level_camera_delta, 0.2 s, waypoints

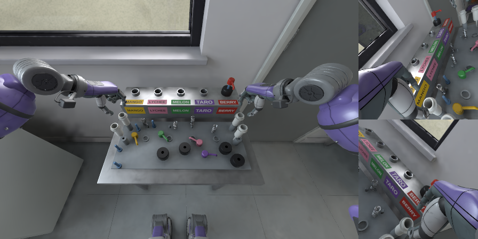R 257 374 316, -1 100 2, -34 -2 94, 26, tips 15 17 124, 15 74 125, 6 43 74, -10 40 66. L -242 375 319, 1 100 1, -65 1 -76, 27, tips 15 -18 125, 15 -75 126, 6 -43 74, -10 -40 66. Base. Head 0 55. Camera 546, 0 82 57, 100 0 0

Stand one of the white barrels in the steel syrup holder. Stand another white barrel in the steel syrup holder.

R500502500500500500501t500501500i500501500m500501501r500500500 L500501500500500500499t500500500i500500500m500500501r500500499 B500500500 E500500
